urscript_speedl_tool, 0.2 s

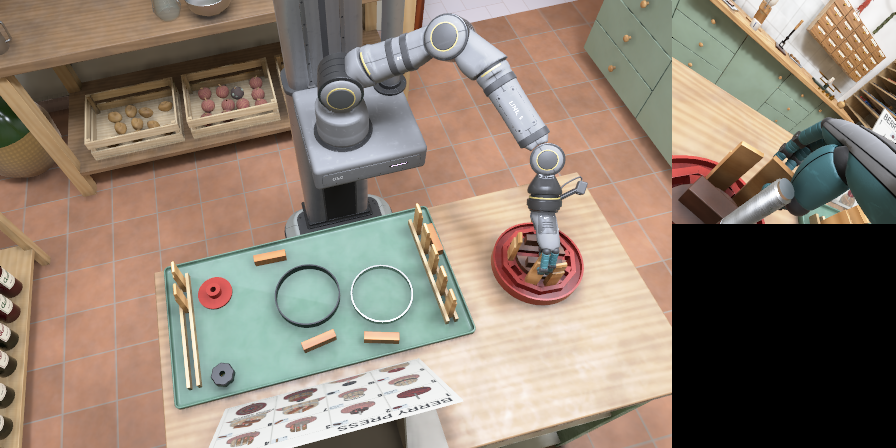R 379 1004 503, 5 97 -22, -13 -21 -97, 23, tips 13 23 104, 18 60 107, 4 57 104. Base. Camera 1128, -5 85 52, 100 5 0

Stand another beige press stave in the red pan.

speedl(in_tool([-0.129, 0.032, -0.085, 0.03, -0.07, 0.20]), a=5)
rq_move(175)
set_thumb([0.000, -0.006, 0.004])
set_index([0.007, -0.008, -0.003])
set_middle([0.005, 0.001, 0.005])
set_base([0.000, 0.000, 0.00])
